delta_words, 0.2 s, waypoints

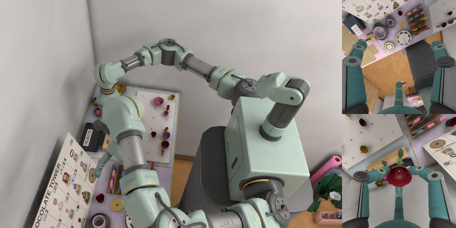R -155 1028 793, 0 100 0, -89 0 -46, 48, tips 0 -32 146, 28 16 146, -29 16 146. L -49 771 418, 0 100 0, 4 0 100, 142, tips 0 82 147, 71 -41 147, -71 -41 147. Base. Camera 1291, 9 78 62, 99 -11 0

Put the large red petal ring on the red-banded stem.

R left 1 down 9 close 15t500504500i497497499m504498499 L right 0 B500500500
